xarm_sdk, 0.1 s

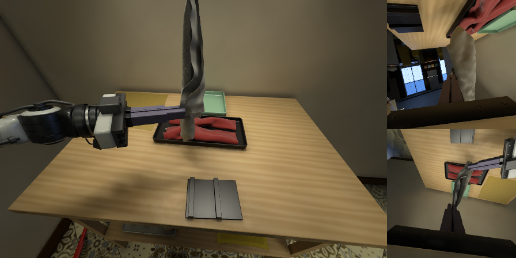R 460 39 448, 64 -22 -74, 11 97 -20, 2. L 435 70 226, 37 -92 -9, 93 37 3, 2. Base. Head 6 43. Camera 153 8 439, 73 7 -68, 10 -100 0
right.set_servo_cartesian([460.4, 39.0, 448.1, -165.1, 40.2, -177.0])
right.set_gripper_position(12)
left.set_servo_cartesian([434.9, 69.8, 225.8, 159.6, 84.2, 91.6])
left.set_gripper_position(13)
base.move(0.0, 0.0, 0.0)
head.move(5.7, 43.0)

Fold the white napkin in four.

right.set_servo_cartesian([458.4, 36.0, 444.4, -165.6, 39.0, -170.7])
right.set_gripper_position(0)
left.set_servo_cartesian([434.4, 91.1, 231.0, 161.8, 80.0, 91.8])
left.set_gripper_position(0)
